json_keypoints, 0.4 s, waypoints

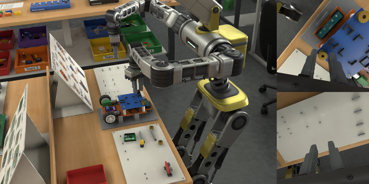R 378 -342 152, 0 0 -100, -19 -98 0, 23. L 354 -57 92, 0 0 -100, 91 41 0, 25. Base. Camera 769 1293 948, -25 -81 -53, -95 32 -5
{"right": {"points": [377.7, -341.8, 271.6, 382.0, -321.1, 151.6, 374.1, -363.2, 151.7]}, "left": {"points": [354.6, -56.6, 211.7, 375.0, -47.5, 91.7, 333.8, -65.8, 91.7]}, "base": [0.0, 0.0, 0.000]}

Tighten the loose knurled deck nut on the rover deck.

{"right": {"points": [377.5, -341.9, 271.2, 381.8, -321.2, 151.1, 373.9, -363.3, 151.2]}, "left": {"points": [354.3, -56.6, 211.6, 360.9, -35.2, 91.6, 347.7, -78.3, 91.6]}, "base": [-0.1, -0.1, -0.001]}
